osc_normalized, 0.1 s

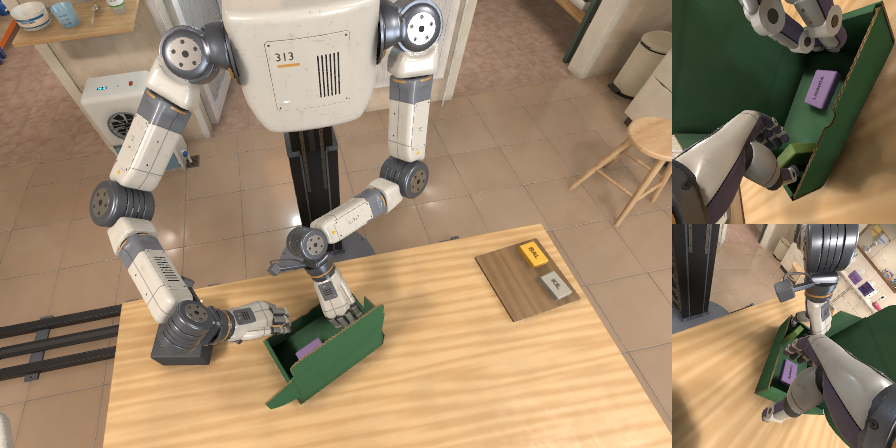R 483 -207 932, 0 0 -100, -32 95 0, 89, tips 15 -5 124, 21 99 125, 4 99 125, -12 99 122, -28 98 106. L 456 -10 873, -8 37 -92, -100 -1 8, 39, tips 15 -19 124, 21 -74 125, 4 -74 125, -12 -75 122, -28 -77 109. Base. Camera 804 -64 1762, -56 8 -82, 19 98 -4

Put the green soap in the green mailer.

[0.000, 0.000, 0.000, 0.000, 0.000, 0.000, -0.86, 0.000, 0.000, 0.000, 0.000, 0.000, 0.000, 0.000, 0.000, 0.000, 0.000, 0.000, 0.000, 0.000, 0.000, 0.000, -0.002, 0.002, -0.020, 0.000, 0.000, 0.000, 0.18, 0.000, 0.000, 0.000, 0.000, 0.000, 0.000, 0.000, 0.000, 0.000, 0.000, 0.000, 0.000, 0.000, 0.000, 0.000, 0.000, 0.000, 0.000]
